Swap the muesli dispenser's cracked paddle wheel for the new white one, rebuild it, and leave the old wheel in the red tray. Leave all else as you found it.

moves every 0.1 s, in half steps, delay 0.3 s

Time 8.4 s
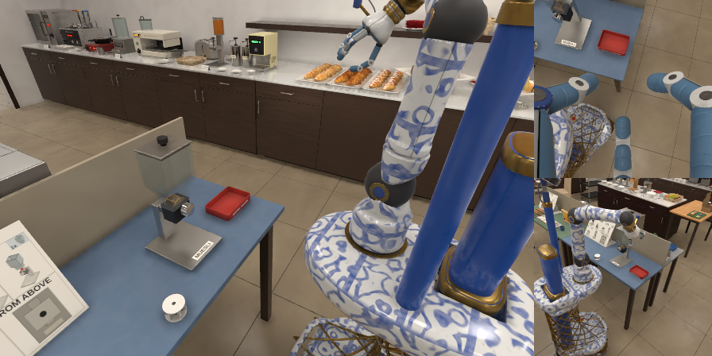C533 R545541488442580512559532574056t500464647i531518646m469518646e572510404

R255552446504514471500
R259554416508512480500e400526511
R279554394509512492500e411530503
R300552379508512500500e416532491
R329548369505510505500e427532483
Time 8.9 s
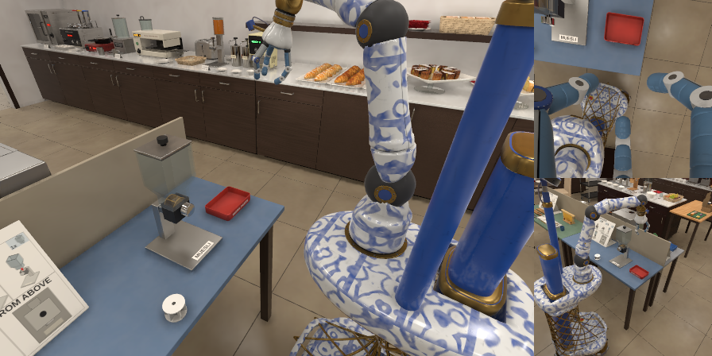C533 R483554482475596509577514562056t500464647i531518646m469518646e543515414

R358542373502508510500e439528480
R395534390500506510500e455524481
R424526412498504509500e468518484
R452516439497504507500e479510488
R478506472e492504493
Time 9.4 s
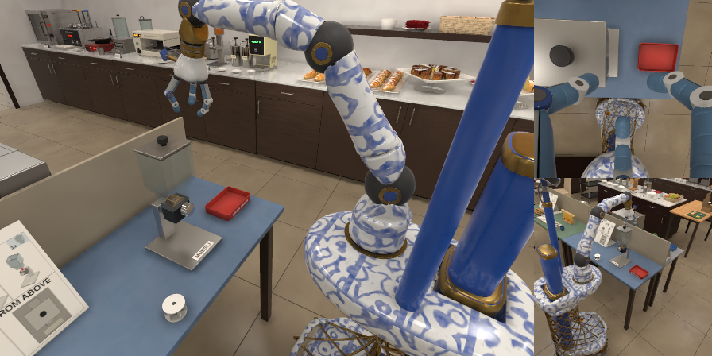C533 R435567449477596516583511555056t500464647i531518646m469518646e523524410

R494502493e502500498
Re504500501
hold
hold
R498514502t500505500i496498500m504498500
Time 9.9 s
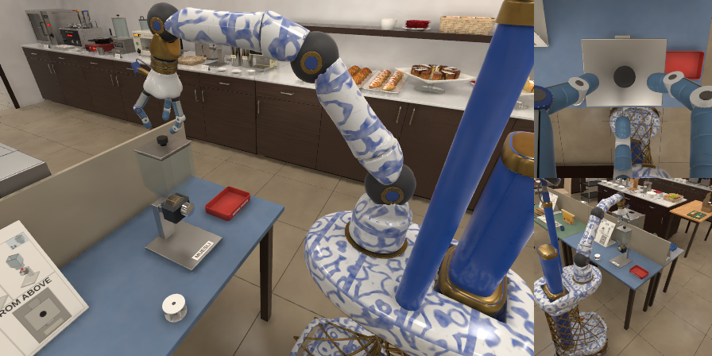C533 R426570438474595515584515553056t500464647i531518646m469518646e520526409

R495532505
R491542508500500502500t500505500i496498500m504498500
R491544508t500505500i496498500m504498500
R493538508t500505500i496498500m504498500
R493530506t500505500i496498500m504498500
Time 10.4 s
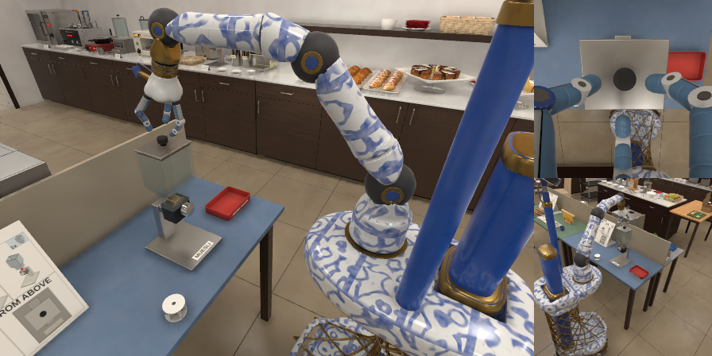C533 R425575439473595515584515553048t500468647i528516646m472516646e519526409

R497518505t500505500i496498500m504498500
R500506502t500505500i496498500m504498500
Rt500505500i496497500m503498500
Rt500501500i496497500m504498500
R500500500t500499500i496497500m504498500
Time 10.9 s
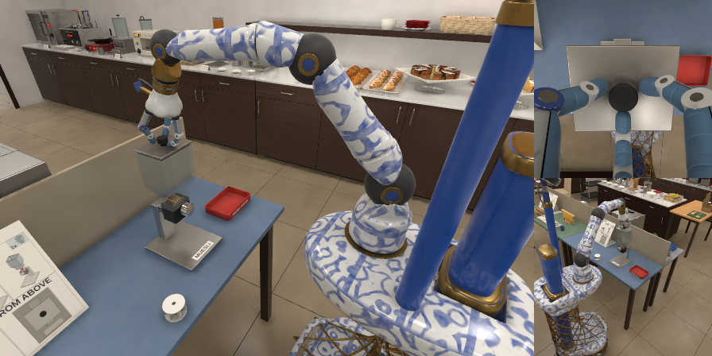C533 R423583440473595515584516553034t500476647i523513646m478513646e519527410

Ri500500499m504498500
Rt500501500i499500500m500499500
Rt500505499i495497498m504498498
Rt500508497i491495496m507496496
R500498500t500506498i492496497m506496497
R500488500i492495497m507496497
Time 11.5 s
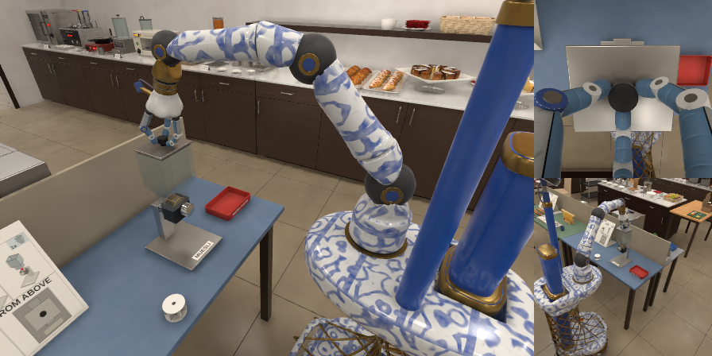C533 R423583440473595515584516553026t500479647i519511647m482510646e519527410

R500474500t500505498
R500466500
R500466500
R500478500t500507497i491495496m507496497
Ri490494495m508495496
Rt500508497i489493495m510495496
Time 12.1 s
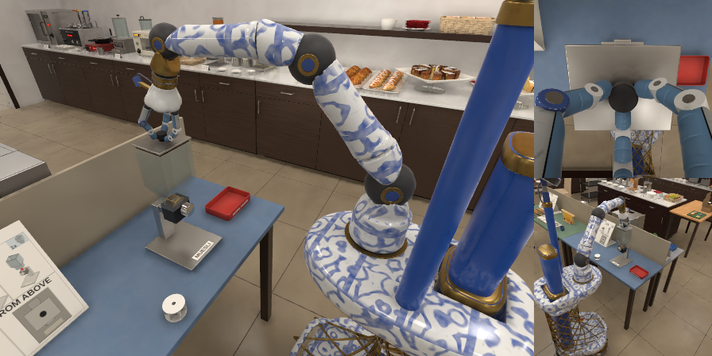C533 R423578440473595515584516553025t500479647i518511647m483510646e518527410

hold
R506500501
R527500500
R551498501
R580496501
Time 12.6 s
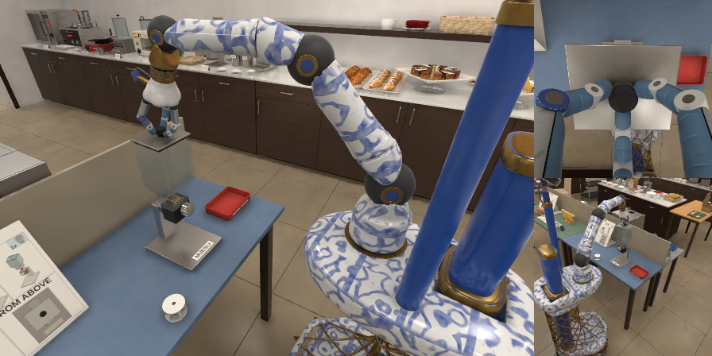C533 R423576440473595515584516553025t500479646i518511646m483510646e518527410

R600498501
R609500501498500498500
R609510501
R602530507499502496500
R590552511
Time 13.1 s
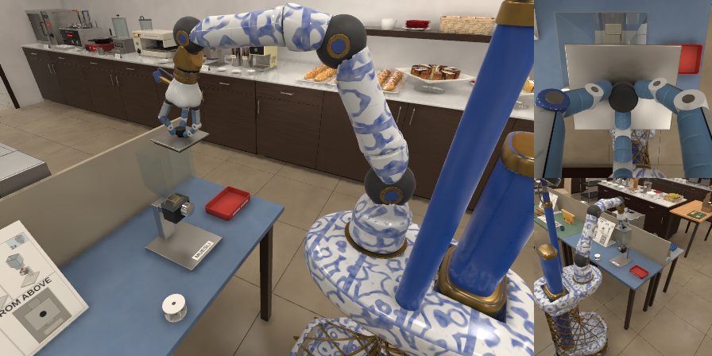C533 R443576441472595515583516553025t500479646i518511646m483510646e540515406

R567576516
R545592519499500496500
R527602519
R514604519
R510604520500502498500
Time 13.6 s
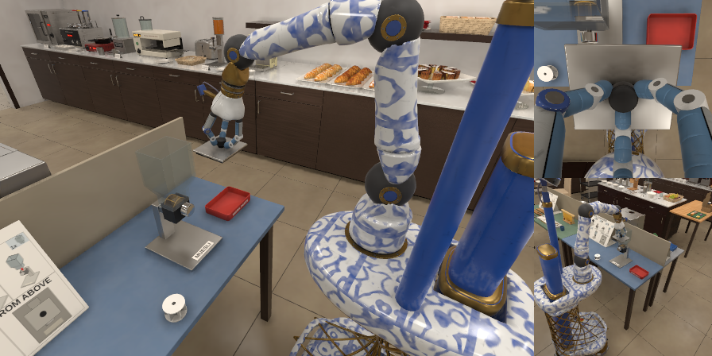C533 R466591444473595515584515552025t500479646i518511646m483510646e554511403

R511606522
R509604523
R509604521500500500500
R510606520
R509604521502500498500
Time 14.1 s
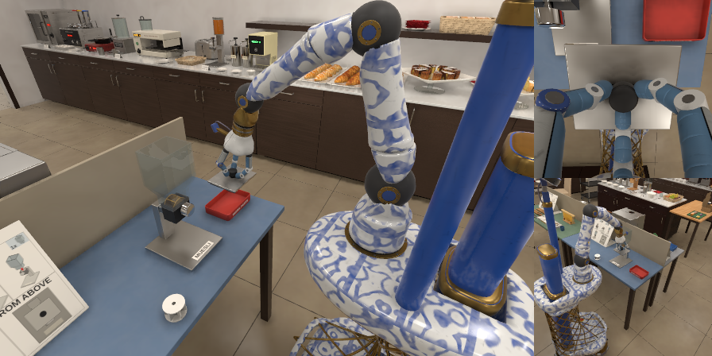C533 R470621449475596514585514551025t500479646i518511646m483510646e542515409

R509606521
R509606521500500500500
R509604521
R509602521500502500500
R506590517
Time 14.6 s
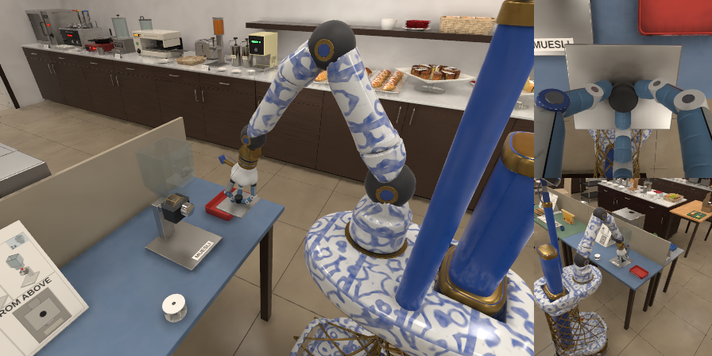C533 R472651455477596514585512551025t500479646i518511646m483510646e524526422

R503574512
R503552505
R500532502
R500514500
hold
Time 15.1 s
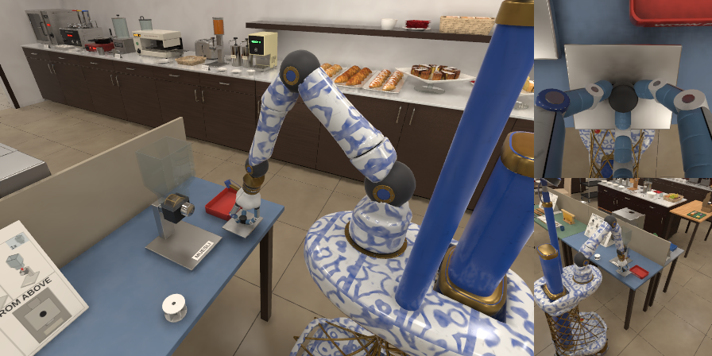C533 R474675460478596514586512550025t500479646i518511646m483510646e514541434

hold
hold
R498498500t500504498i495496497m505498498
Rt500499500i499500500m501500500
Ri501501500m499500500
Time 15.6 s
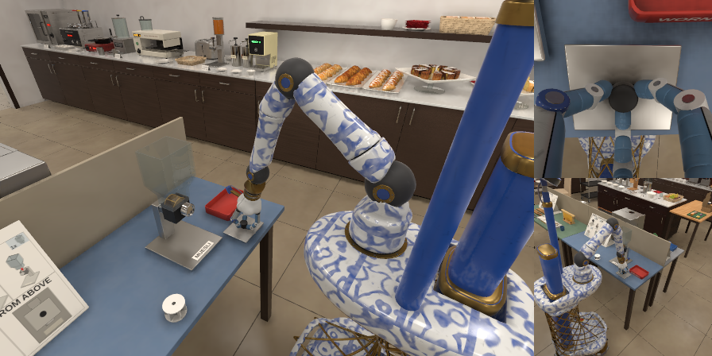C533 R474678460477596514585512550025t500479646i518511646m483510646e513543435

Rt500499500i501501500m498501500
R500498500t500498500i502501500m498501500
R502494500t500497500m498501500
R503476497t500494500i505503500m494503500
R503454495
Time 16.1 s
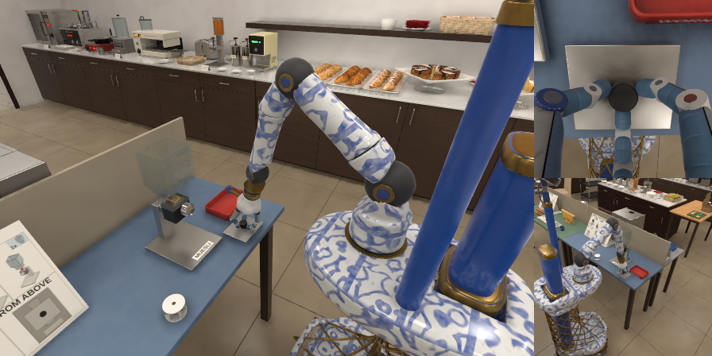C533 R474678460477596514585513550029t500477647i520512647m481511646e513543435

R498430490
R493414487
R488404484m499501500e546440449
R486402483
R486400483500498500500
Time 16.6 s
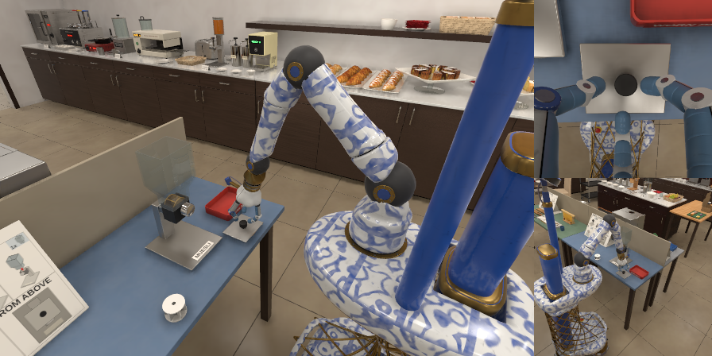C533 R473663458477596515585513551041t500471647i525515647m475514646e520532427

R486400481
R486402481
R484400483
R484400483
R484400483
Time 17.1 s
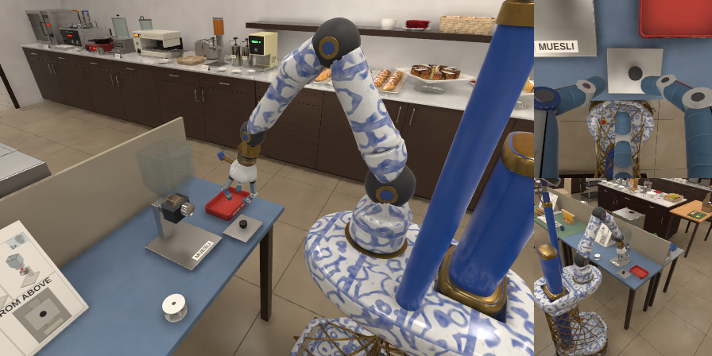C533 R470636452476596515585513551042t500471647i525515647m475514646e534519414

R484400481
R484402481498498500500
R482402481
R475404481
R462408477
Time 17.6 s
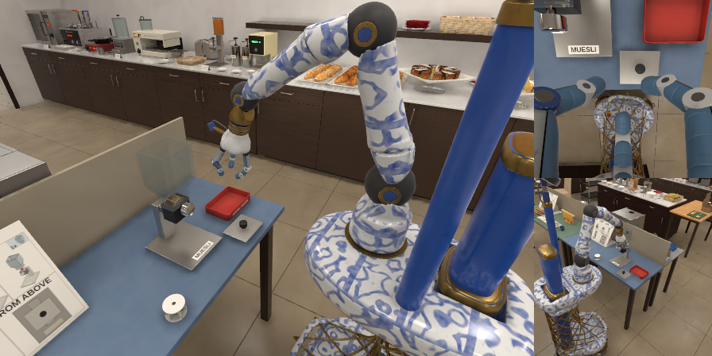C533 R466608447476596514584514552042t500471647i525515647m475514646e547513406

R448418476
R429442474
R413464474500498500500
R407484475
R411496478
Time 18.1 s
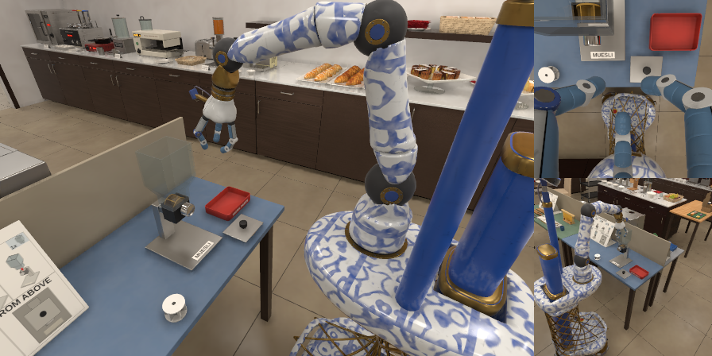C533 R455585441476596514584514552042t500471647i525515647m475514646e545513404

R428502481
R448502487
R474500493
hold
hold
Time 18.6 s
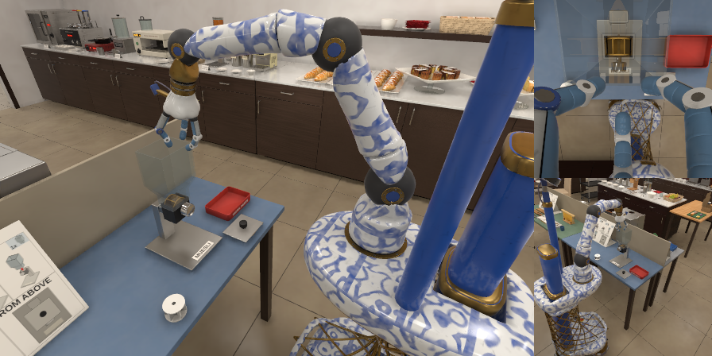C533 R434583435476596513584513552042t500471647i525515647m475514646e527521406

hold
R500514502t500503500i497498500m502499500
R500530502t500505500i495497500m504498500
R498538500t500505500m504498500
R500538500t500505500i495497500m504498500
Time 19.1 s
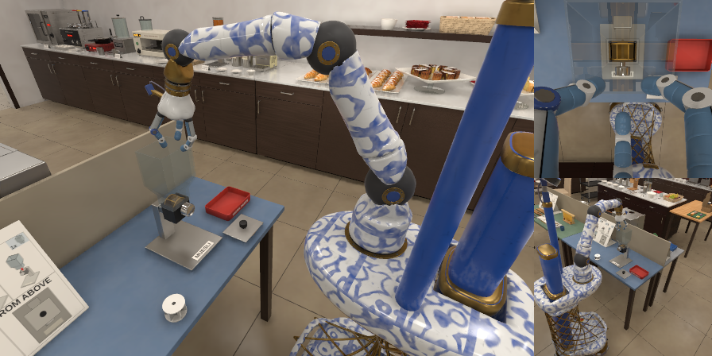C533 R433584435476596513584514553041t500472647i525515647m475514646e526521406

R500534500t500505500i495497500m504498500
R500528500t500505500i495497500m504498500
R500516500t500505500i495497500m504497500
R500504500t500505500i495497500m504497500
Rt500505500i495497500m504497500
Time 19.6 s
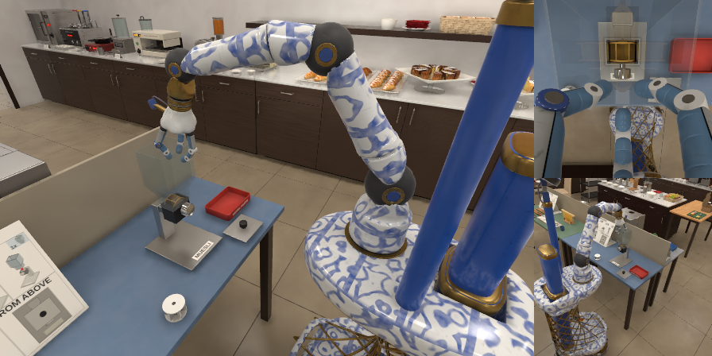C533 R433594435476596513584514553025t500480647i517510647m481511647e525522406

Rt500505500i495497499m504498500
Rt500505500i495497499m505498500
Rt500505500i495497500m505498500
Rt500506500i496497500m505497500
Rt500506500i495497500m505497500
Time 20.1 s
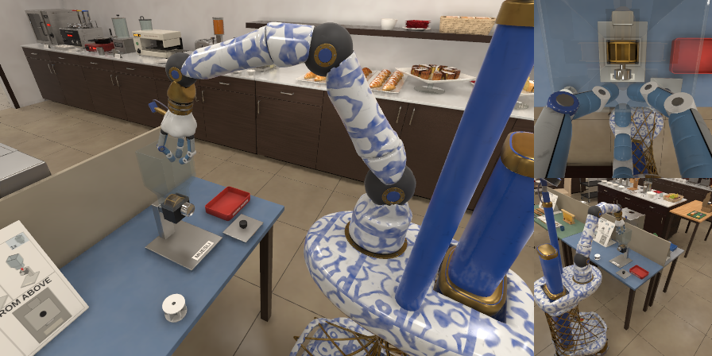C533 R433595435476596513584514553010t500488647i510506647m487508647e525522406

Rt500502499i498499499m502498499
Rt500509494i488494492m512493492
Rt500516489i479489484m521487484
Rt500521486i475486479m526484479
hold
hold
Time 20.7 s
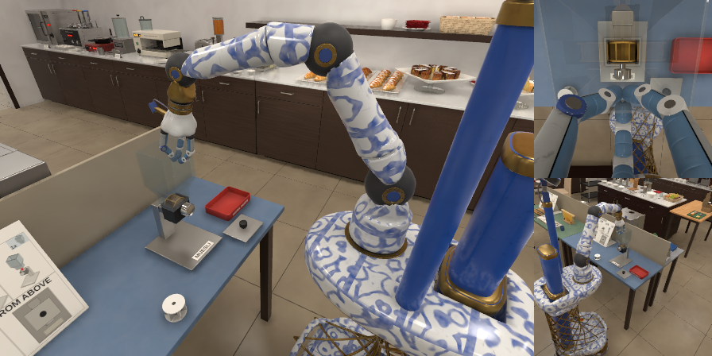C533 R433595435476596513584514553001t500492646i506503646m490506647e525522406

R500490500t500519488m525485481
R500482500
R500472500
R500462500
R502462500
R502466500
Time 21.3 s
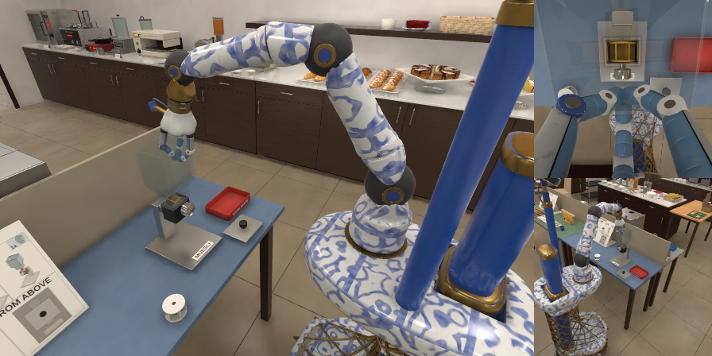C533 R433592435476596513584514552000t500494646i505503646m491506646e525522406

R500480500
hold
hold
hold
R486496481500496502500
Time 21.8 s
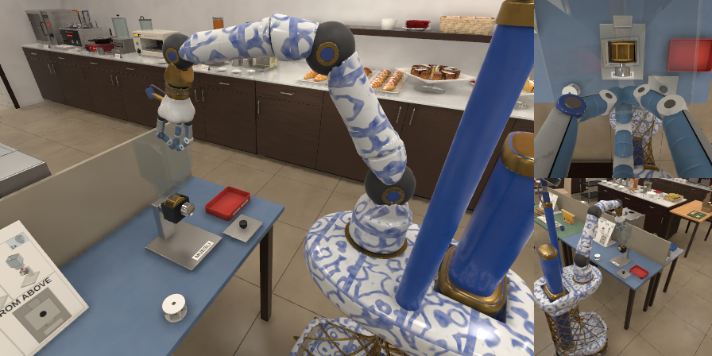C533 R433585435476596513584514553000t500494646i506502646m491506646e526521406

R469498460500492502500
R452500439500488502500
R441506425500484502500
R441524423500482502500
R445546426500482502500
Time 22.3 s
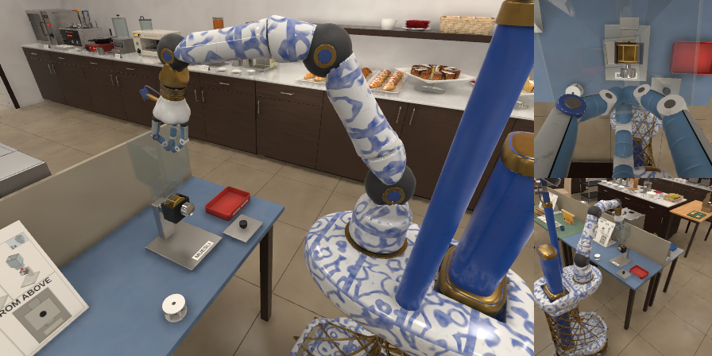C533 R428585429475596512582514556000t500494646i506502646m491506646e522524404

R451566435500482502500e459534490
R457578444500482502500
R466586454500482502500
R470590457501482504500
R471594461499484504500
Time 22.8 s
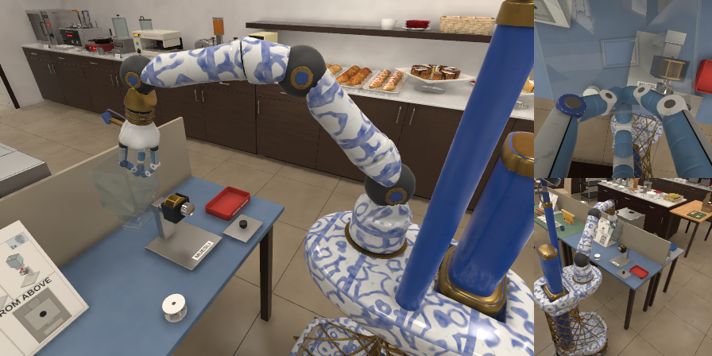C533 R413597409474596508571514569000t500494646i506502646m491506646e509534400

R471594461498484502500m524484481
R471596461500484502500
R472592463500484502500
R480578472500488502500
R486562483498492502500
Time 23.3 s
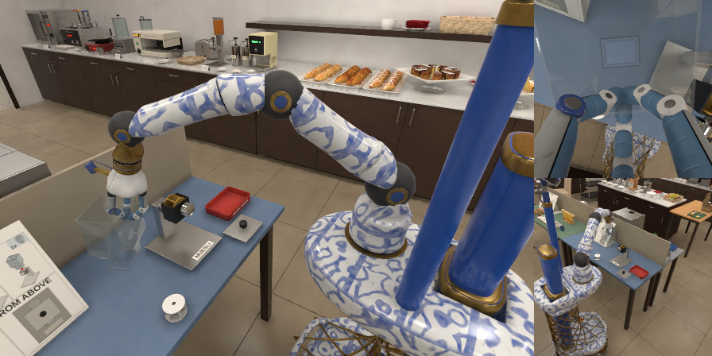C533 R403623397472596504559514579000t500494646i506502646m491506646e499546397

R494542493499496504500
R500528498
R502514500500498502500
hold
hold
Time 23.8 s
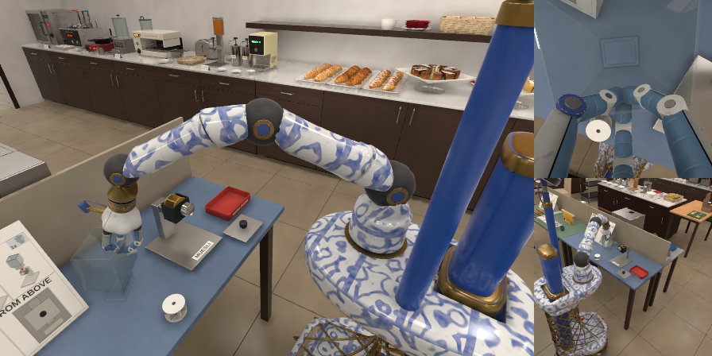C533 R399641391471596502553514584000t500494646i506502646m491506646e493555396

Rt500515491i481490486m519488487
Rt500505497i493496496m507496496
R498500502t500499500i501500500m499500500
Rt500499500i501501500m499500500
R500500502t500499500i501501500m499501500
R500494500t500498500i501501500m499501500
R500472500t500495500i506504500m496503500
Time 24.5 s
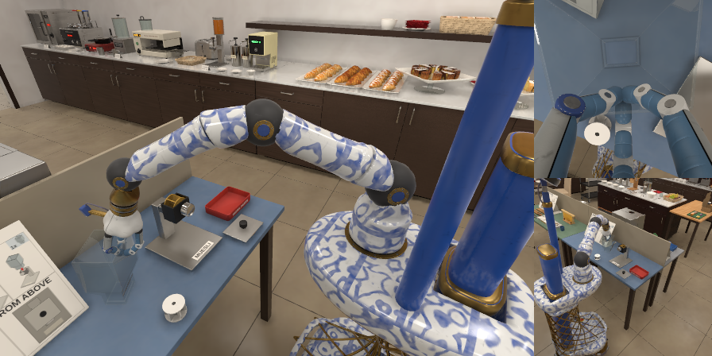C533 R399642391471596502552514584003t500492646i507502646m490506646e493555396

R500450500t500488500i512508500m490506500
R507444503500494508500t500484500i518513499m486508500
R511452506497486517500t500482500i520513499m484509500
R519470510499482525500t500482500i516510500m484509500
R525490513502482528500t500482500i514508501m484509500
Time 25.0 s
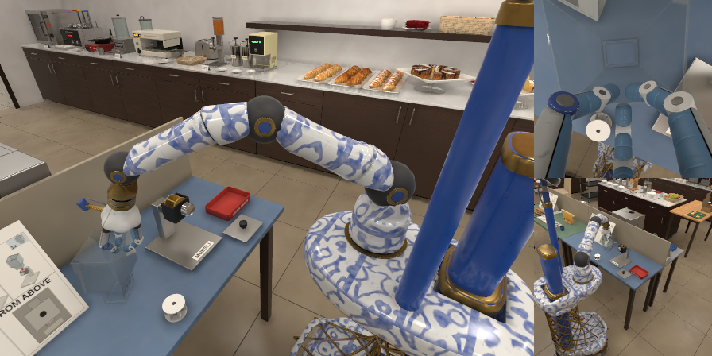C533 R399635391470595501551515585021t500482646i516508646m483510646e496550396

R534500517505482532500t500482500i513507501m484509500
R541504522507484533500t500486500i511506500m488507500
R546508523511488532500i507504500m494503500
R548514523515490532500
R552518522519492531500m499500500
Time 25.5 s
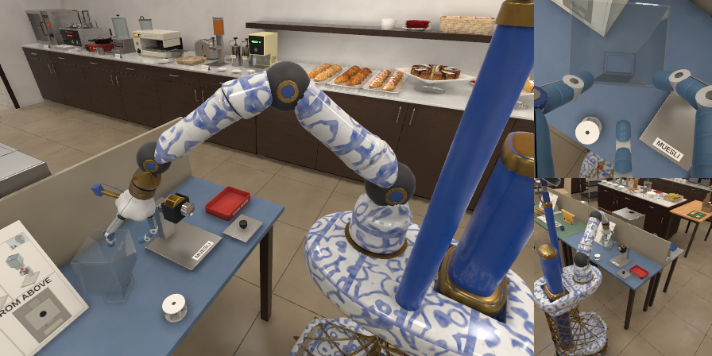C533 R405630395446584497531523592077t500453647i540523647m459524647e509534402

R554520521522494528500
R554522521528496525500e503504420
R552524526531498522500e495516417
R550522532535500521500
R545520537537504519500
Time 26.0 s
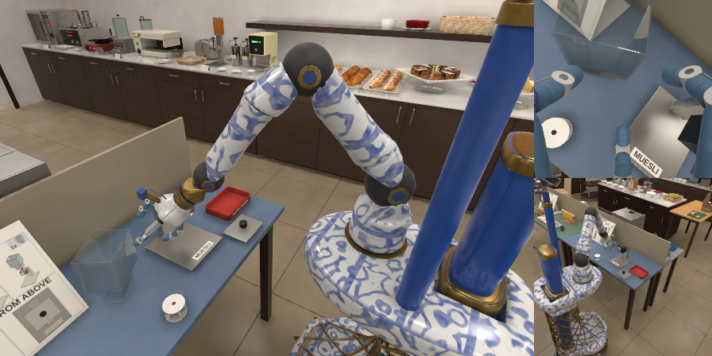C533 R418634401424565504517514598087t500448647i545526647m455526647e515529389

R542516544536506515500
R541512549537508512500
R542508552537510512500
R538504551537510511500e479550449
R538500551537510509500e479550451
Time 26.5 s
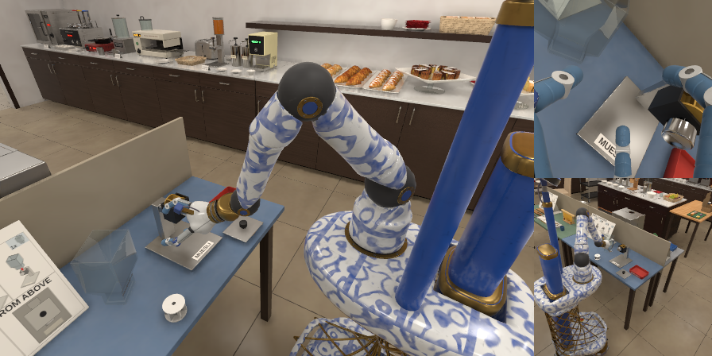C533 R431639412415548523518486597088t500448647i545526647m455526647e511537374

R537496549534510507500e481550459
R529496541528510506500e483544469
R518498527519508504500
R509500512511504502500
R503502505504502501500
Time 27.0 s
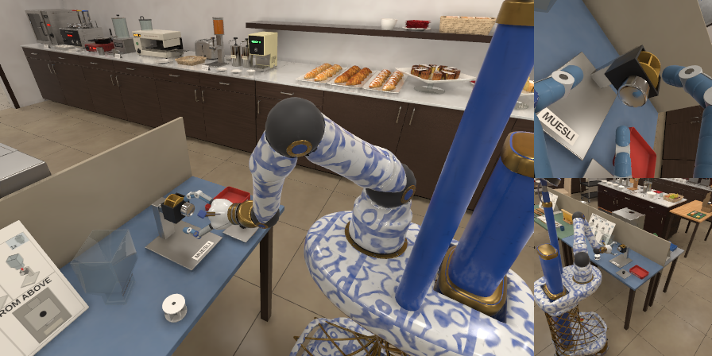C533 R442638426415530542528457586088t500448647i545526647m455526647e506548363

hold
hold
R487504505t500503500i497499500m503499500
R474508512t500509500i493496500m507496500
R466512515t500512500i490494500m511494500
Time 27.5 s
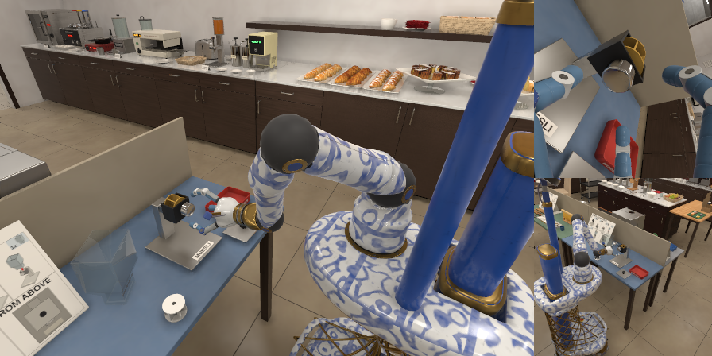C533 R444638429415526547531452582088t500448647i545526647m455526647e505551362

R465512516t500512500i490494500m510494500
R468510515t500512500i490494500m510494500
R476508511t500512500i490494500m510494500
R487504507t500512500i490494500m510494500
Rt500512500i490494500m510494500
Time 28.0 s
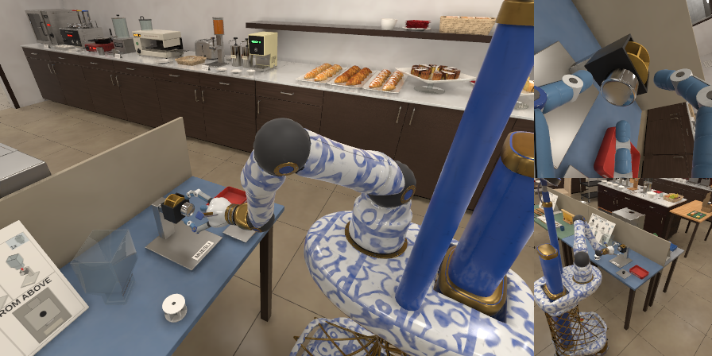C533 R436641432415525547531452582062t500461647i534520647m466520647e501555365

R500498500t500505500i491495500m510495500
Rt500504498i496498498m506496497
Rt500512494i488493493m515490492
R500500500t500517492i482490489m521488488
R515500493t500515494i484491492m518489491e506502489
